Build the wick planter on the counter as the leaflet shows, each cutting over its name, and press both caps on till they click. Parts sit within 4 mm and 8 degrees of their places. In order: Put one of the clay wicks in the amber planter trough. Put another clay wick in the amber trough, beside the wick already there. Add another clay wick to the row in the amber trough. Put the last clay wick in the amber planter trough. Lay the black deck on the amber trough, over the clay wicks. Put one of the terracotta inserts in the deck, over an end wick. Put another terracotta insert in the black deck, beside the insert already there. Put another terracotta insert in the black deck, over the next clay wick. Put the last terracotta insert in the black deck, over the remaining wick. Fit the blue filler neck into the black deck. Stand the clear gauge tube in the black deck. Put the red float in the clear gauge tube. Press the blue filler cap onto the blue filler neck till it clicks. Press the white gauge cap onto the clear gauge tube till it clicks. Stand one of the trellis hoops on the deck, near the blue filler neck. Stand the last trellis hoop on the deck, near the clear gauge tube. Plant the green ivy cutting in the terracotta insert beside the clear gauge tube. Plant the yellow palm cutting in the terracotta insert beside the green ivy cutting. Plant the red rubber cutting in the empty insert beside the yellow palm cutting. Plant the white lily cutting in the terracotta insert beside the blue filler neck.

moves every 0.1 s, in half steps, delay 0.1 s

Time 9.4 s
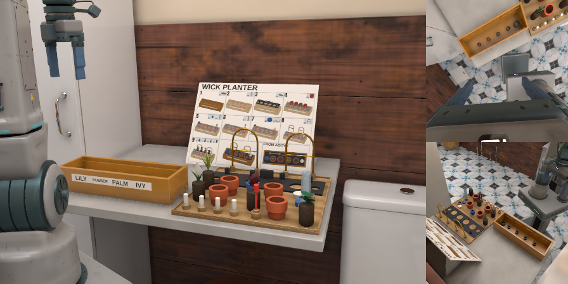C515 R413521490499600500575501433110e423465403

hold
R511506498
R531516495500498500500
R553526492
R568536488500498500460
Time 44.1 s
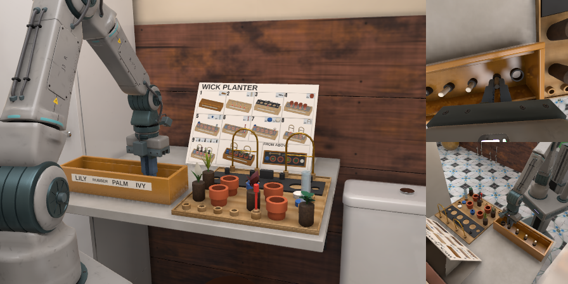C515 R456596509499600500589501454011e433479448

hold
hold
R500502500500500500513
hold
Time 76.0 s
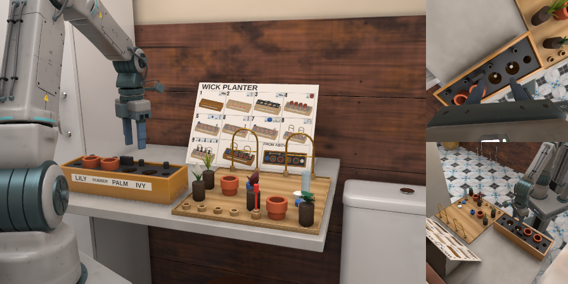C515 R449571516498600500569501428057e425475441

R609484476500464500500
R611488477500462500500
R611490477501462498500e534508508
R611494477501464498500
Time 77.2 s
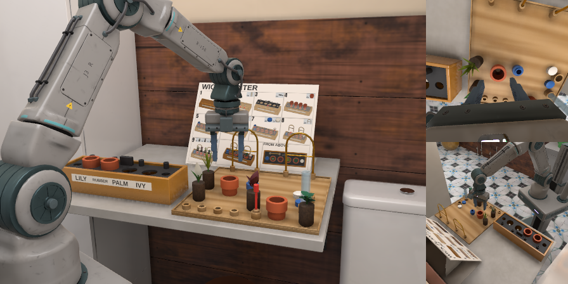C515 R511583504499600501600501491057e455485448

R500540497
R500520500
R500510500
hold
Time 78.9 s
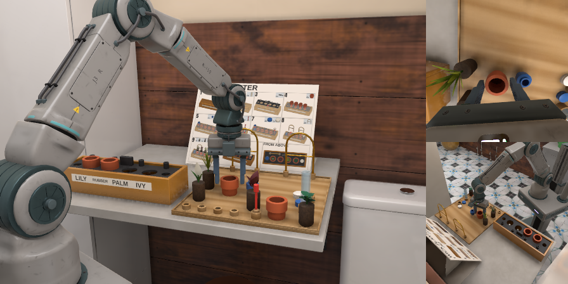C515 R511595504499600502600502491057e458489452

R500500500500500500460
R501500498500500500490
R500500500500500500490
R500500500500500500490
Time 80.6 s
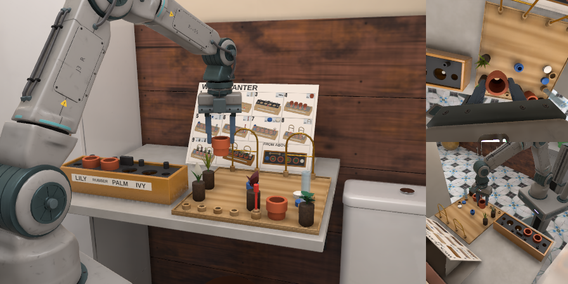C515 R501564505499600502600501496049e448478441

R398494517499484502500
R393508518500484500500
R391510517500484500500
R393508518500484500500
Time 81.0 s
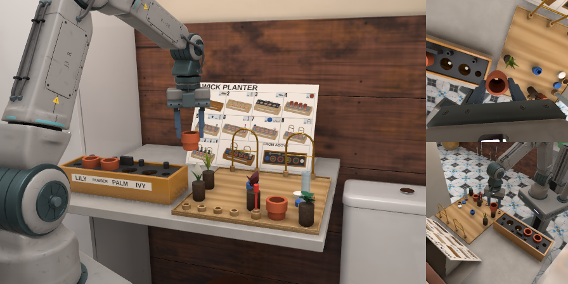C515 R479564509499600501600501507049e439474437

R393508518500484500500
R393508518500484500500e464492496
R393510518500484503500e464494498
R395516517500484503500
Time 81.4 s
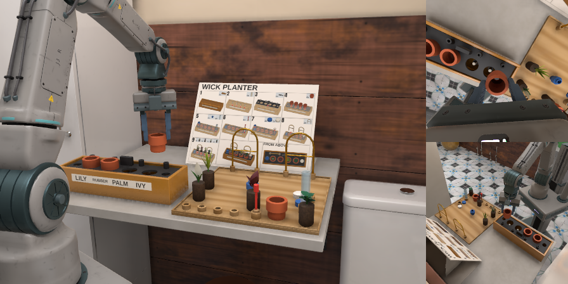C515 R456566512499600501598501519049e432473435

R404526516500484500500
R430540511500488500500
R460548508
R486542502500498500500
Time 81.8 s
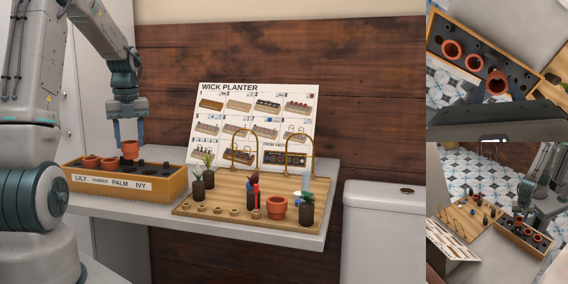C515 R441574515499600501596501527049e428474438

R497526500
R500512500
R501506498
hold
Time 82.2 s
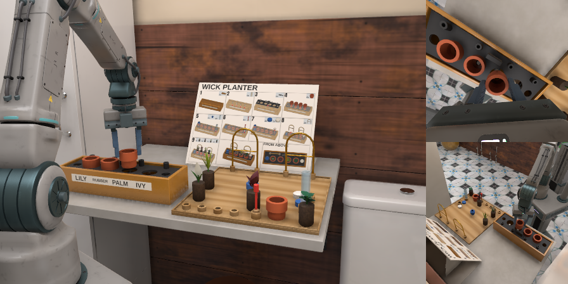C515 R441578515499600501596501527049e428475440

hold
hold
R502500501
hold
hold
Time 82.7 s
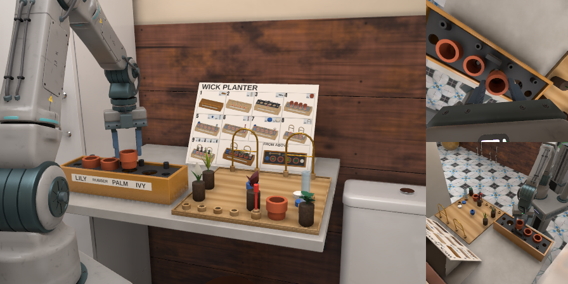C515 R441578515499600501596501527049e428475440

hold
R500506500502500501500
R500514500
R498516499
R498516499
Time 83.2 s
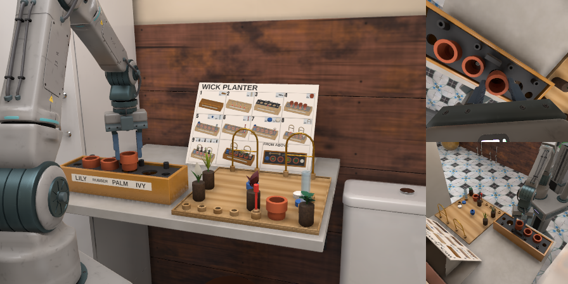C515 R441580515499600501596501527049e428475441

R500520500
R500524500
R500522500
R500516500
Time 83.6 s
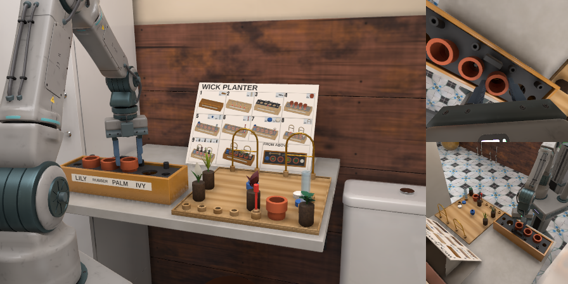C515 R441585515499600501596501527049e429476443

hold
hold
R500502500500500500510
R500502500500500500508
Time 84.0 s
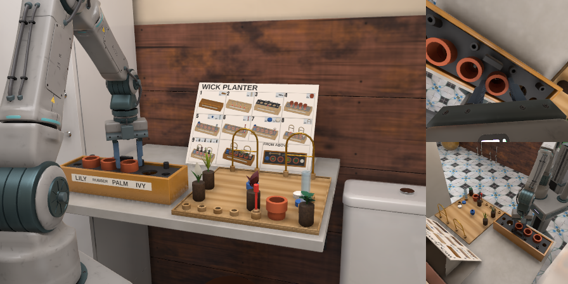C515 R441585515498600501596501527058e429476444

hold
hold
R501496498
R501478498
R506458495
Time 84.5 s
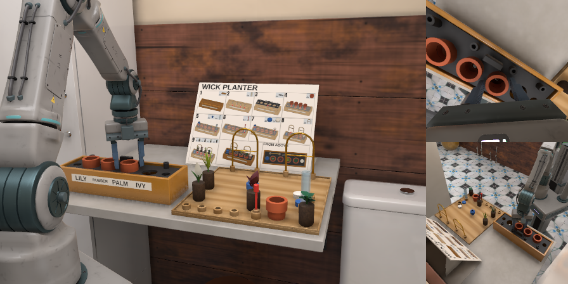C515 R441585515499600501596501527057e429476443

R534450480500498500500
R568454465500494500510
R593468452500494500500
R601478447500492500500
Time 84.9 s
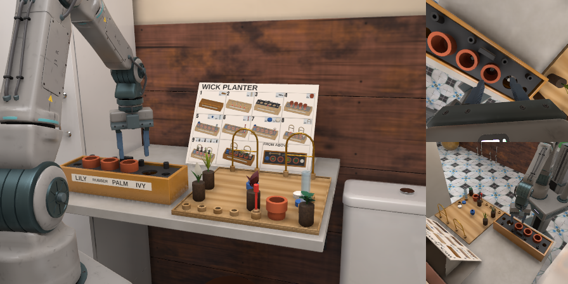C515 R450576510499600502595501530067e432473435

R604486447500492500500
R605492445498492499500
R603494444498494499500
R603494444498494499500
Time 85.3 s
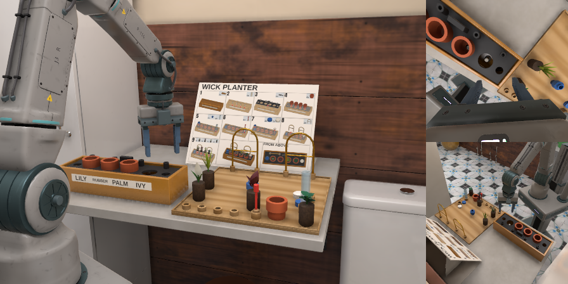C515 R472573499499600502594500535067e437471430

R605496445500492500500
R605498445500492500500
R605500445500492500500
R604500447500492500500
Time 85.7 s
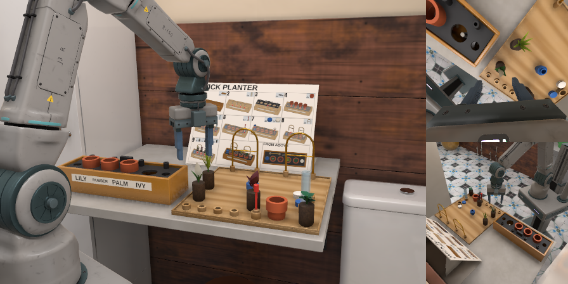C515 R494572487499600502592501540067e445472429

R604504447498492499500
R604506447500494497500e541516508
R603508444501494498500e546518509
R602512446501492498500
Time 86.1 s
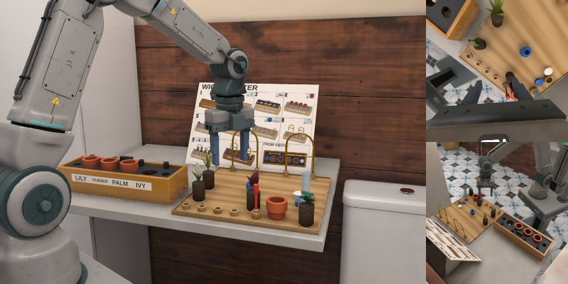C515 R515573477499600502589500545067e454476430

R601524447500492500500
R592538453498494499500
R560556469
R525564486501498498500
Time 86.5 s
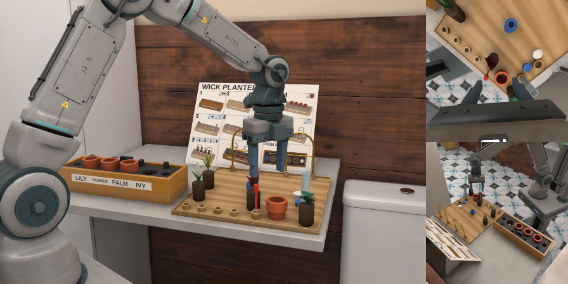C515 R535579466499600502587500549067e466482432

R504552498
R500532500
R500516500
hold
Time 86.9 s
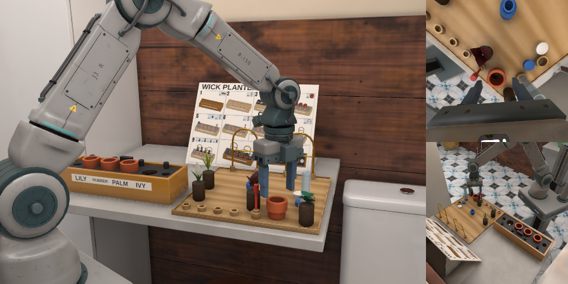C515 R537589466499600503587499550067e469484433

R500504500
hold
hold
hold
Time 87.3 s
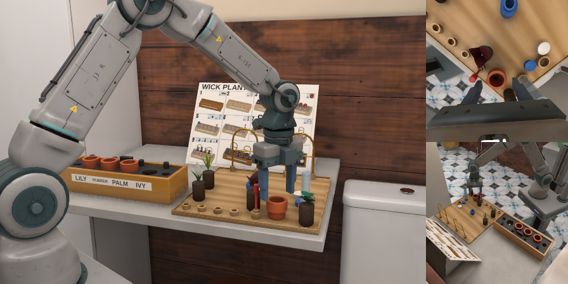C515 R537590466499600503587499550067e470484433

hold
R499516502
R499530502497498500500
R500532500
R500520500
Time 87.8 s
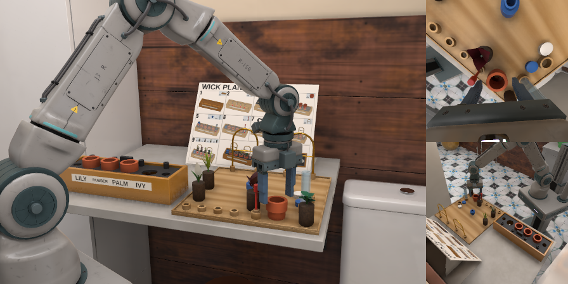C515 R537594466499600501586500550067e471486435

hold
hold
R500500500
R500500500500500500460
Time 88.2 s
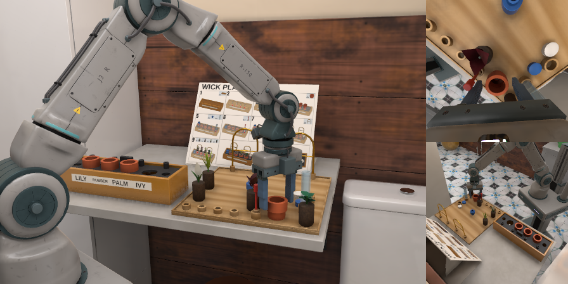C515 R537595466499600501586500550067e472487435

R500500500500500500460
R500500500500500500460
R500500500500500500490
R500500500500500500490
R500500500500500500490
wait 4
R500480500
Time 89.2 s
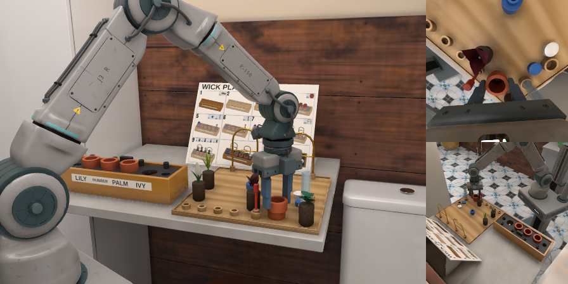C515 R537595466499600501586500550049e472487435

R500456500
R500424500
R496404502
R481396509
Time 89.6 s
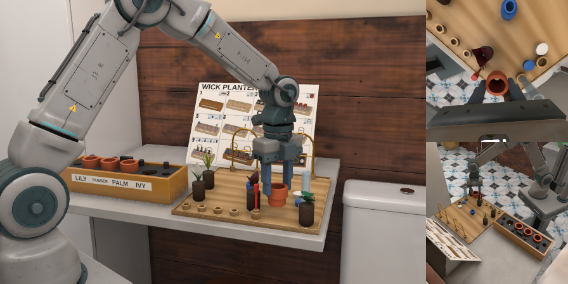C515 R537582466500600501586500551049e467482431

R463402520
R441420533
R420442545
R408464551
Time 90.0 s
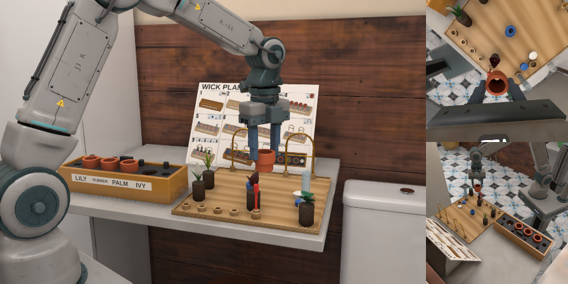C515 R525564472500600501586500551049e456475427

R402480552499498502500
R401492554
R400500555500498500500
R400504555
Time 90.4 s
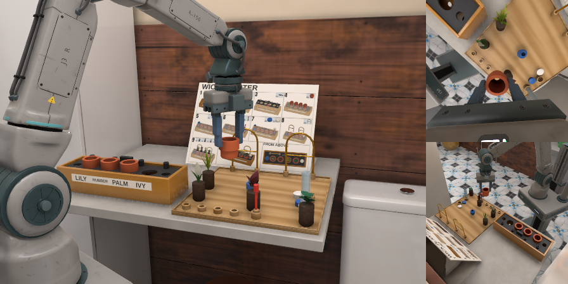C515 R504562483500600501586500552049e446472426

R400508555502498501500
R400514555
R400516555500498500500
R400516555500498500500e471502519
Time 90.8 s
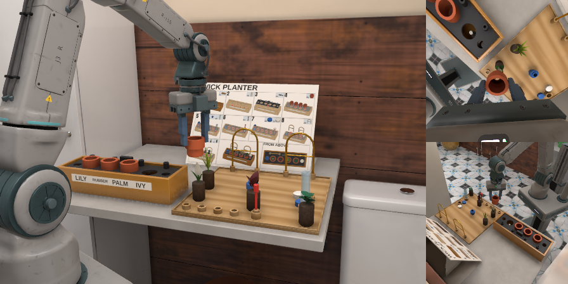C515 R483565494499600501585500553049e440471427

R401518554
R402526552502498501500
R409530550
R428538541500498500500
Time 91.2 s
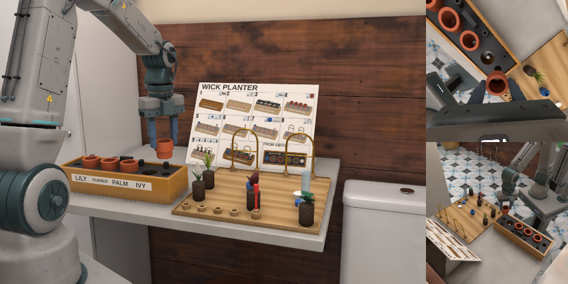C515 R463570505499600501584500554049e435472432

R449544529
R474538515
R491524506
R498512499
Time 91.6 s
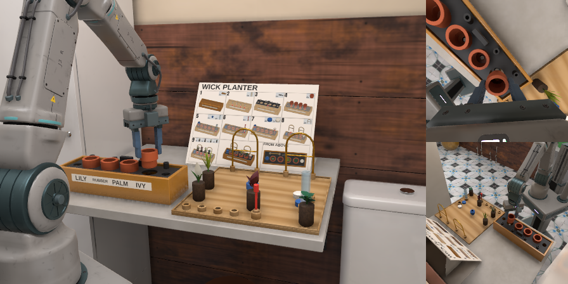C515 R456577509499600500584500554049e434474437

R501506498
R500504500
R500502500
hold
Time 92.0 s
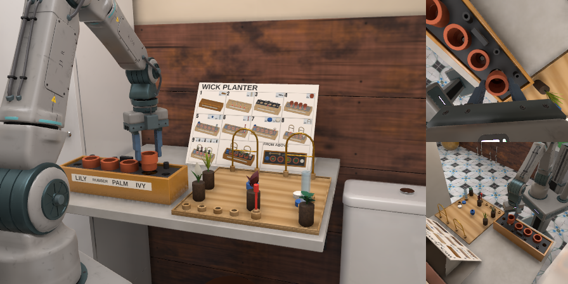C515 R456578509499600501584500554049e434474437

hold
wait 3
R501506498
R501514498499500502500
R501516498
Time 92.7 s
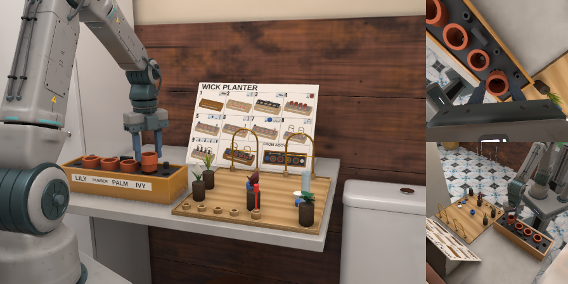C515 R456580509499600500584501554049e435474438

R500514500
R500518500
R500524500
R501524498
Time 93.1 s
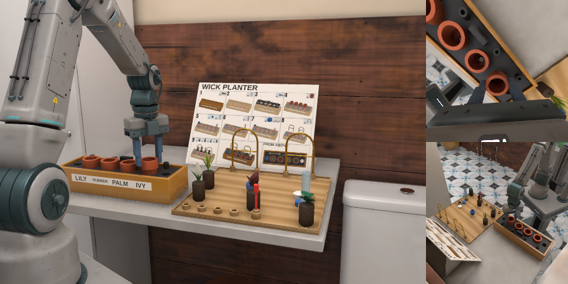C515 R456584509499600500584501554049e435475440

R501516498
R500506500
hold
hold
R500502500500500500510
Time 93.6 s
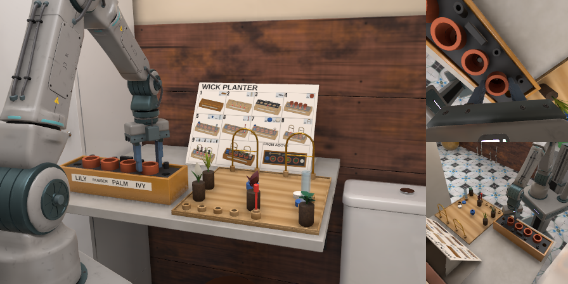C515 R456586509499600500584501554049e436476441

R500502500500500500508
hold
hold
R501488498
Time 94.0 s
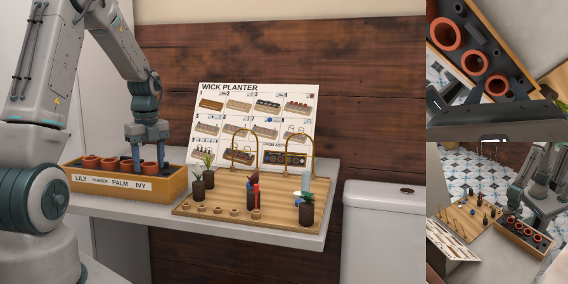C515 R456586509499600500584501554059e436476441

R501466498
R520448497
R549442494500502500500
R583450492500504500494
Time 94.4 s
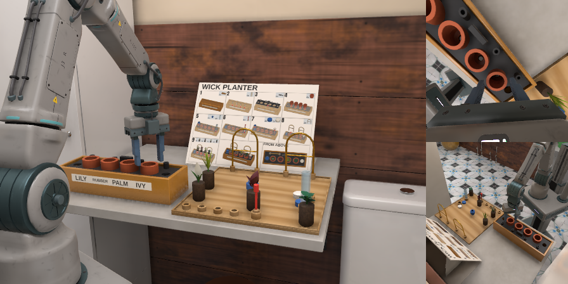C515 R458578509499600500584501554057e436474437

R603466489500506500500
R613484489500506500500
R615494488500506500500
R615498488500508500500
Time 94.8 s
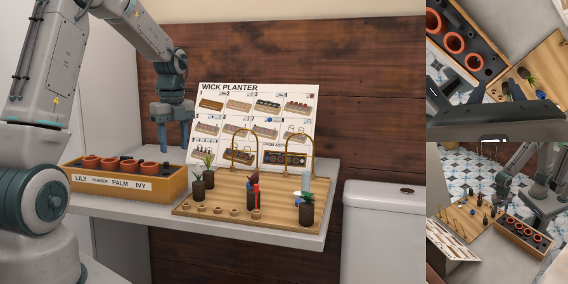C515 R480572507499600501586501551051e443476438

R615502488500508500500
R615508488500506500500
R615514488501506498500e551532525
R611524487501506498500e554536527
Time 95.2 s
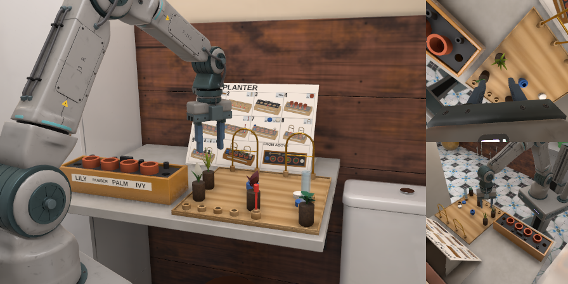C515 R501572505498600501588501547051e452480441

R605538488501506498500e559542528
R587552490501506498500
R556564494
R526556499
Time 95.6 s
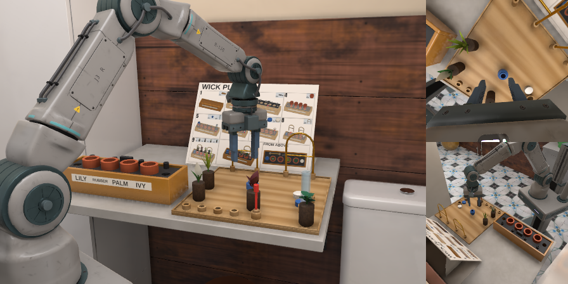C515 R524582502499600502591501542051e465490448

R510540500
R501520498
R498510499
R499504502
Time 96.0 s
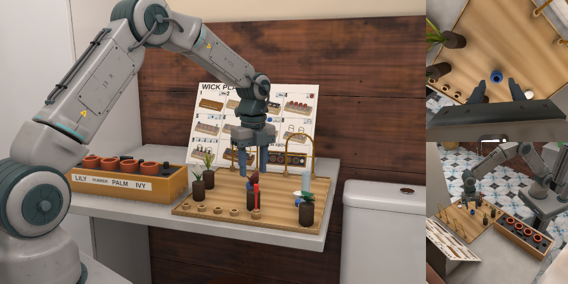C515 R526589502499600502591500542051e467492449

R500502500
R500502500
hold
hold
hold
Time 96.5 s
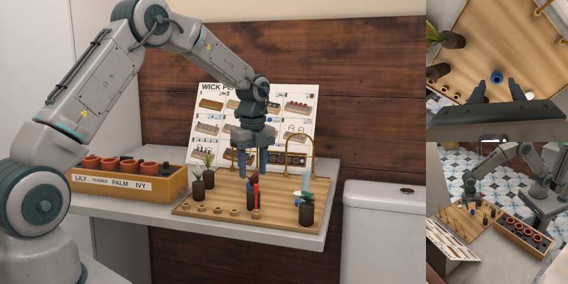C515 R526590502499600502591500542051e467492449

R500512500
R500524500
R500532500
R498528499
R498522499
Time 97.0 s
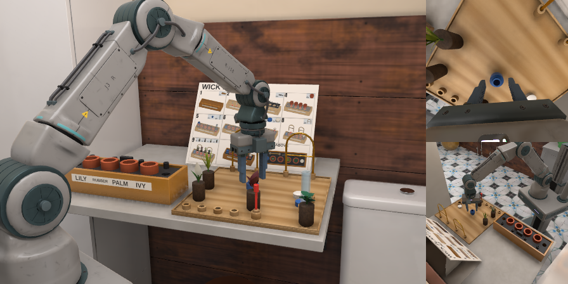C515 R526595502499600502591500542051e469494451

R500514500
hold
hold
R500500500500500500460
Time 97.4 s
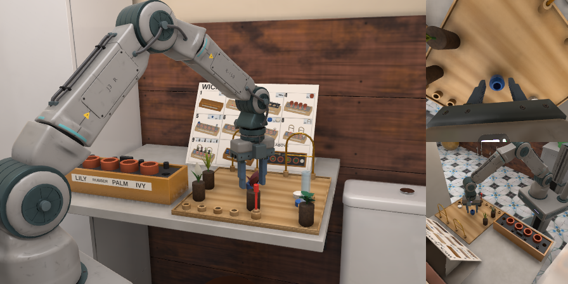C515 R526597502499600502591500542051e469495451

R500500500500500500460
R500500500500500500467
hold
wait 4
R500480500
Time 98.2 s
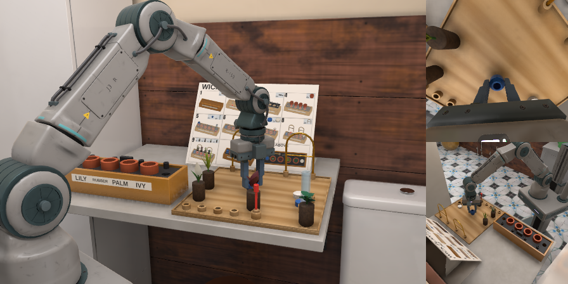C515 R526597502499600502591500542033e469495451

R497456500
R486428502
R474414505499496502500
R453410510499492502500
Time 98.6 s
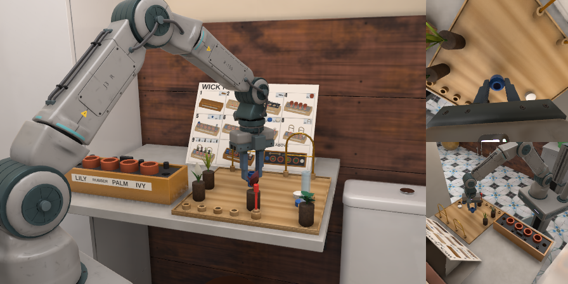C515 R525589502499600502591500542033e467492449

R435418514500490500500
R416432520500490500500
R406446523499488502500
R399460523499486502500
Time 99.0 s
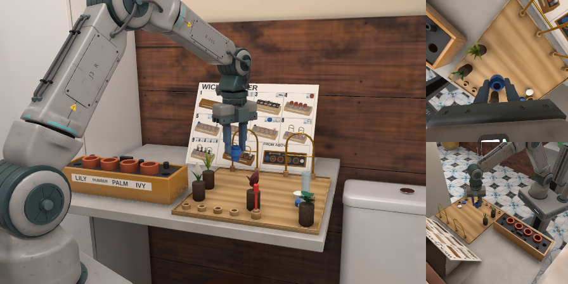C515 R510570506499600502587500549033e454481442

R396468523500486500500
R393476523500484500500
R392484525499484502500
R391492527499486502500
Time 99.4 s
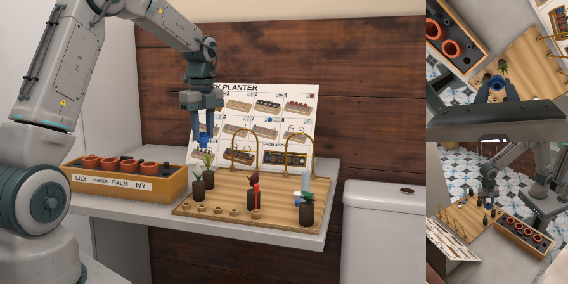C515 R488564510499600501581500558033e445476439

R391494527500486500500
R392498525500484500500
R392500525502484501500
R391502527502484501500
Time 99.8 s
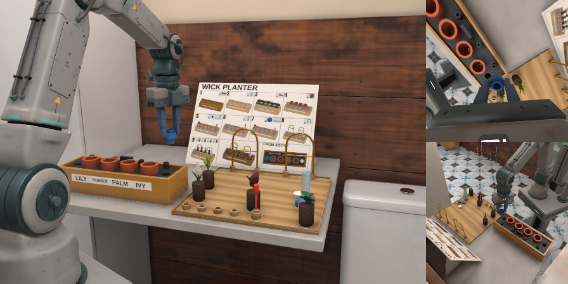C515 R465563515499600501575500567033e437474438

R389504525500486500500
R391506524500486500500e465502511
R392508525500484500500
R391508527500484500500
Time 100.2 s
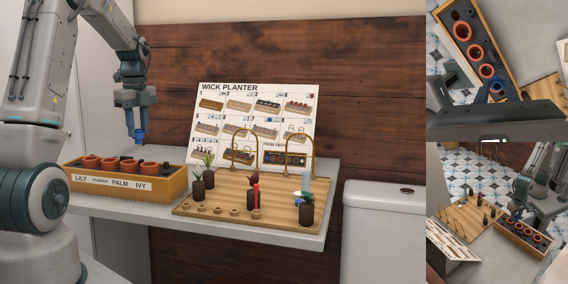C515 R442565521499600501567500574033e430475440

R392510525500486500500
R392516525502486501500
R392518525502484501500
R395524525500484500500
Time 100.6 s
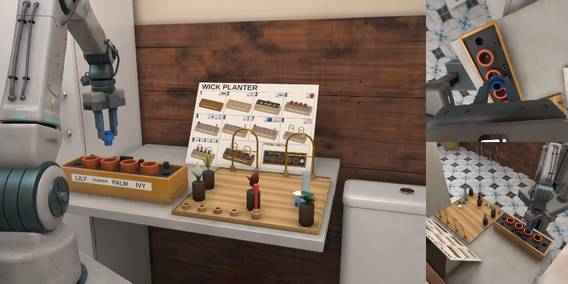C515 R420567526499600501559500581033e425477445

R401534524500486500500
R424544519500490500500
R452548512502494501500
R476538505
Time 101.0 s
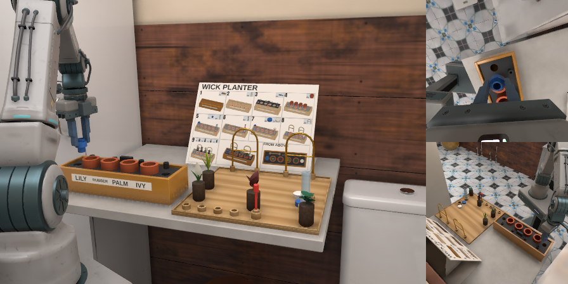C515 R401575530499600500551500586033e419482452

R493526500
R500512500
R501506498
hold
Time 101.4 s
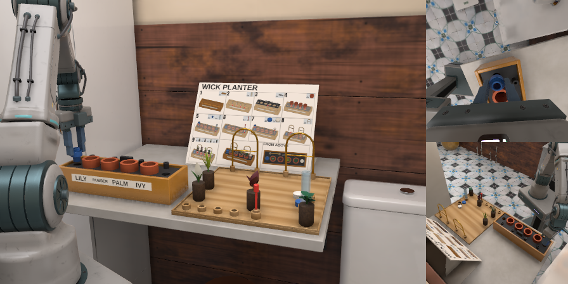C515 R399580531498600501551500586033e419482454

R500502500
hold
hold
R501500498
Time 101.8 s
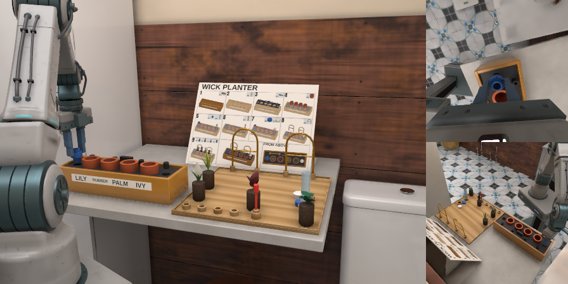C515 R399580531498600501551500586033e419483454

hold
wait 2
R501506498500500497500
R501514498
R500520497498500499500
